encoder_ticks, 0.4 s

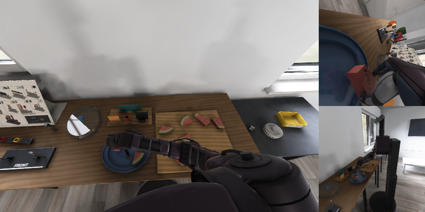R joints 23 8 -63 96 11 -57 -21, 411 132 68, 44 -9 -89, 19 98 0, 26, tips 13 13 104, 13 65 105, 5 38 53, -8 35 47, -18 35 43. Torso joints 846. Base. Head -18 53. Camera 121 -24 699, 57 -19 -80, -31 -95 0
2305,2140,1337,3143,2168,1403,1808,26,13,13,104,13,65,105,5,38,53,-8,35,47,-18,35,43,846,0,0,2048,1842,2651

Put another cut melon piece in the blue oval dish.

2286,2143,1328,3101,2144,1459,1803,10,14,25,102,14,54,103,5,38,53,-8,36,47,-18,34,43,846,0,0,2048,1842,2651
